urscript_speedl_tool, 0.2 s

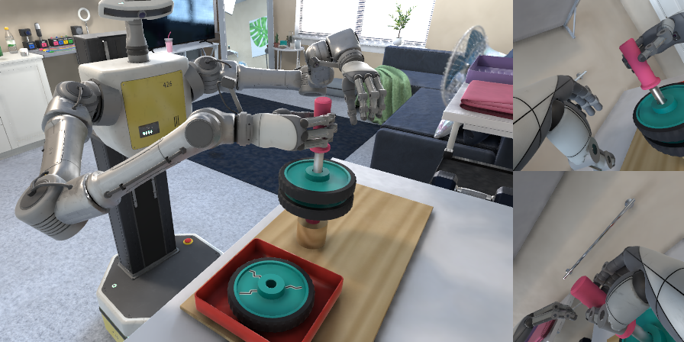R 134 252 682, 80 7 59, 60 -3 -80, 26, tips 15 28 133, 26 70 135, 7 70 135, -10 70 131. L 245 288 797, 7 88 -46, -13 47 87, 70, tips 12 -8 134, 25 -94 136, 7 -94 136, -11 -94 131. Base. Camera 580, 0 48 88, 100 0 0

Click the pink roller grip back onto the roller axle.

speedl(in_tool([-0.035, -0.002, 0.014, 0.00, -0.23, -0.07]), a=5) # right
rq_move(228) # right
set_thumb([0.000, 0.000, 0.000]) # right
set_index([0.000, 0.000, 0.000]) # right
set_middle([0.000, 0.000, 0.000]) # right
set_ring([0.000, 0.000, 0.000]) # right
speedl(in_tool([0.000, 0.000, 0.000, 0.00, 0.00, 0.00]), a=5) # left
rq_move(84) # left
set_thumb([0.000, 0.000, 0.000]) # left
set_index([0.000, 0.000, 0.000]) # left
set_middle([0.000, 0.000, 0.000]) # left
set_ring([0.000, 0.000, 0.000]) # left
set_base([0.000, 0.000, 0.00])
